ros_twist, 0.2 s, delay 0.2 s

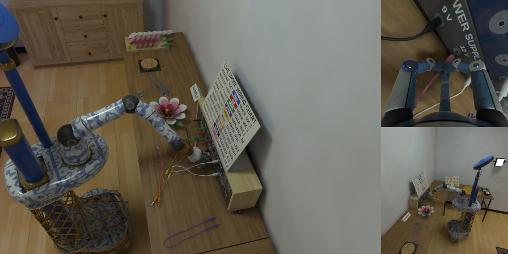R 697 -304 48, 63 -22 -75, 5 -94 33, 1, tips 0 -9 134, 5 3 131, -7 6 134. Base. Camera 49 -1073 1430, 38 56 -74, 86 -51 5

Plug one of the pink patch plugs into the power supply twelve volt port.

twist: {linear: {x: 0.011, y: -0.009, z: -0.002}, angular: {x: -0.01, y: 0.00, z: 0.01}}
gripper: {position: 0.000}
thumb: {thumb_x: 0.000, thumb_y: 0.000, thumb_z: 0.000}
index: {index_x: 0.000, index_y: 0.000, index_z: 0.000}
middle: {middle_x: 0.000, middle_y: 0.000, middle_z: 0.000}
cmd_vel: {linear: {x: 0.000, y: 0.000}, angular: {z: 0.00}}
